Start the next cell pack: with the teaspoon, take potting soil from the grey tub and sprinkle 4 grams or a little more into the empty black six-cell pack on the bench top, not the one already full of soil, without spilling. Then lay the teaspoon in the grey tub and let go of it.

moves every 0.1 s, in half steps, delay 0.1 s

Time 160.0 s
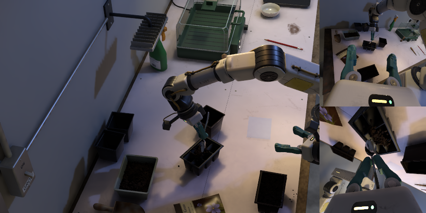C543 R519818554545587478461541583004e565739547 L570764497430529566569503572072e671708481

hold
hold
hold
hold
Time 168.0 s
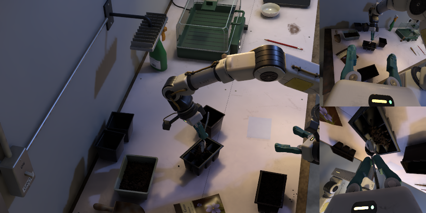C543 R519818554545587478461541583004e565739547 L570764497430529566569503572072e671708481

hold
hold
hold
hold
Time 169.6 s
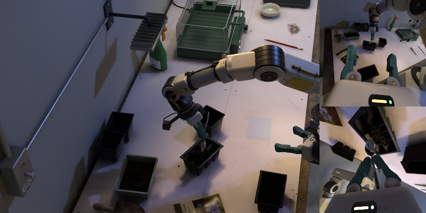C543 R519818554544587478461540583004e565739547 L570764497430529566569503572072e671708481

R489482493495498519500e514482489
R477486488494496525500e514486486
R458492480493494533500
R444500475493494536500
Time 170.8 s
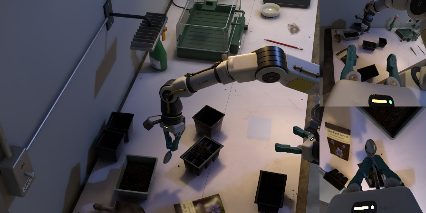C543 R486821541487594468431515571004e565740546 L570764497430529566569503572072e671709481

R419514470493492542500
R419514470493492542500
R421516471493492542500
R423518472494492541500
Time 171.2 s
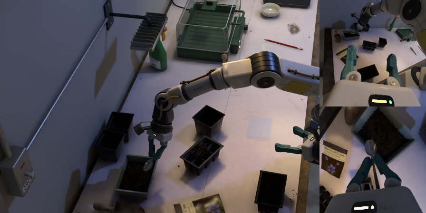C543 R471824535466586462425500566004e561748548 L570764497430529566569503572072e671709481

R434522476493494536500
R447528479491496530500
R467536485490498523500
R482540491490500516500
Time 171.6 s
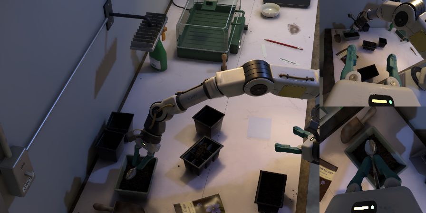C543 R461829531453577457424489564004e557757550 L570764497430529566569503572072e671709481

R492540493492500512500
R498536494492500509500
R499528496
R502518499495500504500
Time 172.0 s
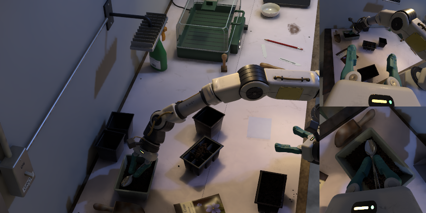C543 R459837530448571453425487564004e555762553 L570764497430529566569503572072e671709481

R502506499
hold
R503498497
hold
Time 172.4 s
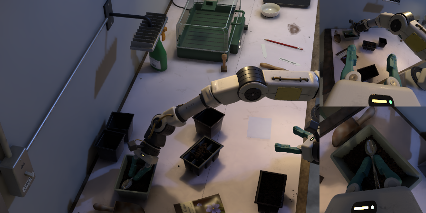C543 R459838529447570452425487565004e555763554 L570764497430529566569503572072e671709481

hold
hold
hold
hold
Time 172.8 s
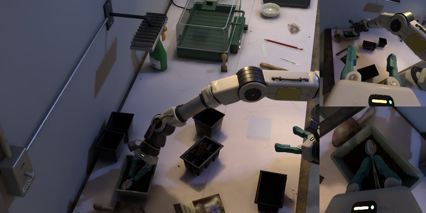C543 R459838529447570452425487565004e555763554 L570764497430529566569503572072e671709481

hold
hold
R503498500500500500513
hold
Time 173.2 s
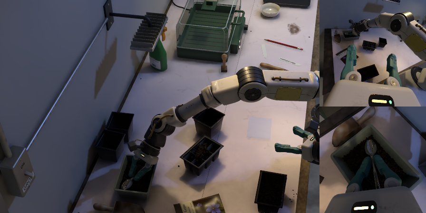C543 R459838529447570452425487565004e555763554 L570764497430529566569503572072e671709481

hold
hold
hold
hold
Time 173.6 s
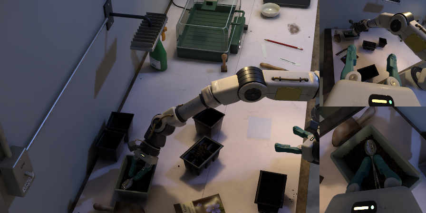C543 R459839529447570452425488565019e555764554 L570764497430529566569503572072e671709481

hold
R504490499
R506480501e503484507
R509464505
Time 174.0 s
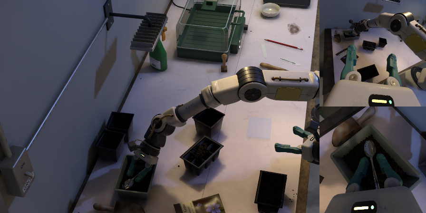C543 R459838529447570452425487565019e555762554 L570764497430529566569503572072e671708481

R512452511501500502513
R518436519
R524424524500500500533
R535416534
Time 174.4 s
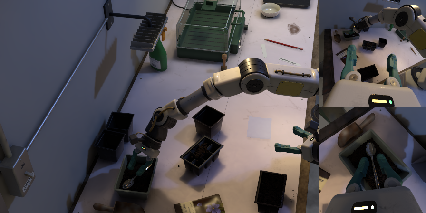C543 R461829532446570452425487565033e558752556 L570764497430529566569503572072e671708481

R540416540499500498526
R542420543
R540430540
R531446532
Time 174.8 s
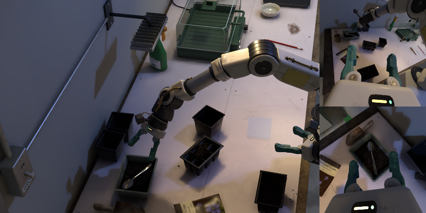C543 R468814539446569452425487565072e565738559 L570764497431529566569503572072e671708481

R522462521
R513478510
hold
hold
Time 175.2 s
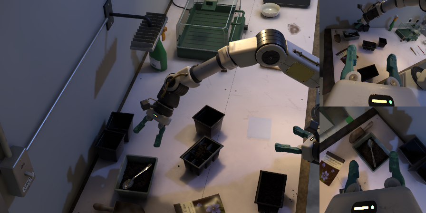C543 R471807543447570452425487565072e568734560 L570764497430529566569503572072e671708481

hold
hold
hold
hold
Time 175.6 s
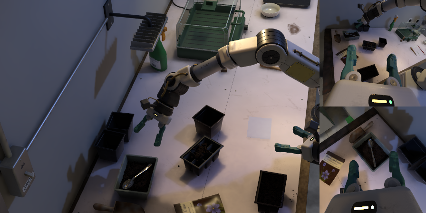C543 R471807543447570452425488565072e568734560 L570764497430529566569503572072e671708481

hold
hold
hold
hold
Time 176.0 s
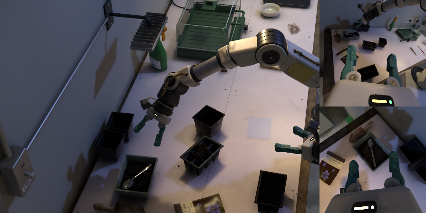C543 R471807543447570452425488565072e568734560 L570764497430529566569503572072e671708481

hold
hold
hold
hold
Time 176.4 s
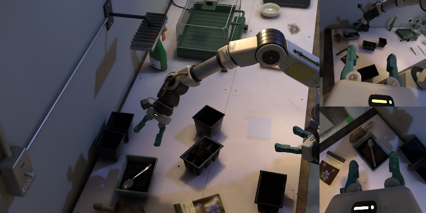C543 R471807543447570452425488565072e568734560 L570764497430529566569503572072e671708481

hold
hold
hold
hold
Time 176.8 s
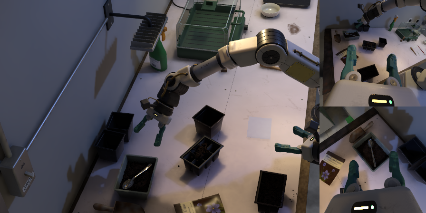C543 R471807543447570452425488565072e568734560 L570764497430529566569503572072e671708481

hold
hold
hold
hold
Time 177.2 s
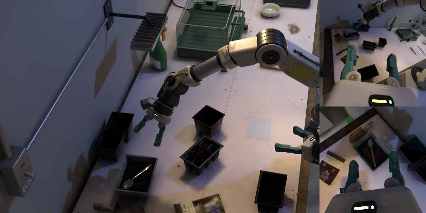C543 R471807543447570452425488565072e568734560 L570764497430529566569503572072e671708481

hold
hold
hold
hold
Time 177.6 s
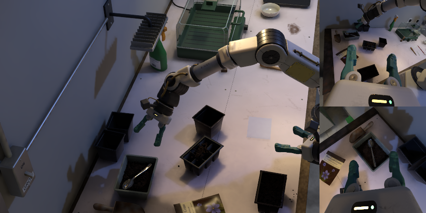C543 R471807543447570452425488565072e568734560 L570764497430529566569503572072e671708481

hold
hold
hold
hold
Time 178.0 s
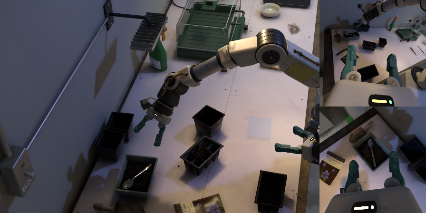C543 R471807543447570452425488565072e568734560 L570764497430529566569503572072e671708481

hold
hold
hold
hold
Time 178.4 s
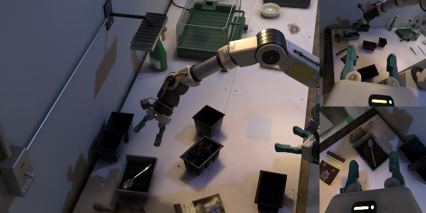C543 R471807543447570452425488565072e568734560 L570764497430529566569503572072e671708481

hold
hold
hold
hold
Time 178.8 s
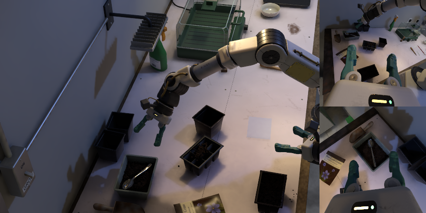C543 R471807543447570452425488565072e568734560 L570764497430529566569503572072e671708481

hold
hold
hold
hold
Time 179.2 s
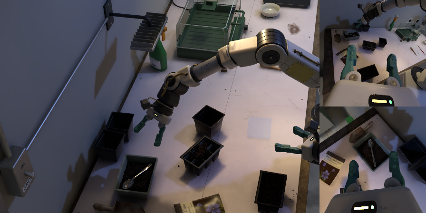C543 R471807543447570452425488565072e568734560 L570764497430529566569503572072e671708481

hold
hold
hold
hold
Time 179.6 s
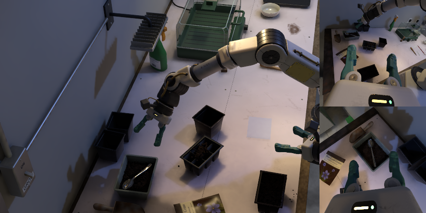C543 R471807543447570452425488565072e568734560 L570764497430529566569503572072e671708481

hold
hold
hold
hold
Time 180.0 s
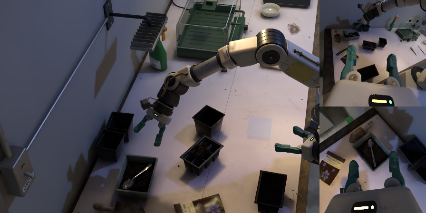C543 R471807543447570452425488565072e568734560 L570764497430529566569503572072e671708481

hold
hold
hold
hold
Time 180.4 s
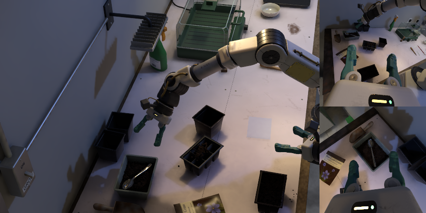C543 R471807543447570452425488565072e568734560 L570764497430529566569503572072e671708481

hold
hold
hold
hold
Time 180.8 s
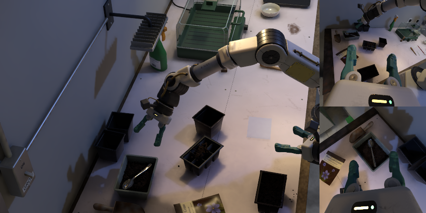C543 R471807543447570452425488565072e568734560 L570764497430529566569503572072e671708481

hold
hold
hold
hold
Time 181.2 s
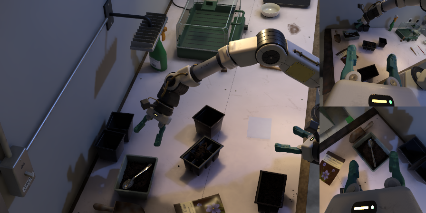C543 R471807543447570452425488565072e568734560 L570764497430529566569503572072e671708481

hold
hold
hold
hold
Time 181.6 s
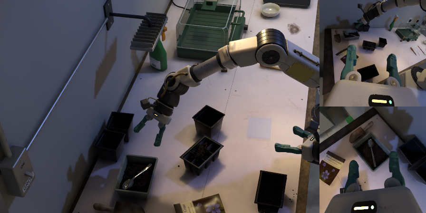C543 R471807543447570452425488565072e568734560 L570764497430529566569503572072e671708481

hold
hold
hold
hold
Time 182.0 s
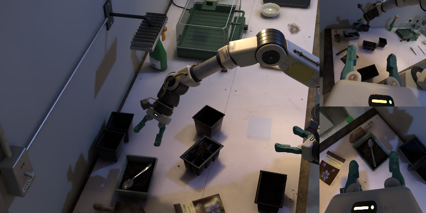C543 R471807543447570452425488565072e568734560 L570764497430529566569503572072e671708481

hold
hold
hold
hold
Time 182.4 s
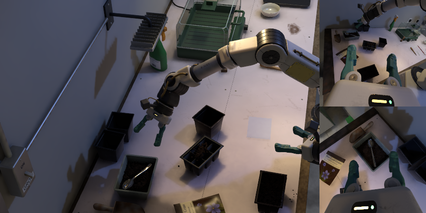C543 R471807543447570452425488565072e568734560 L570764497430529566569503572072e671708481

done
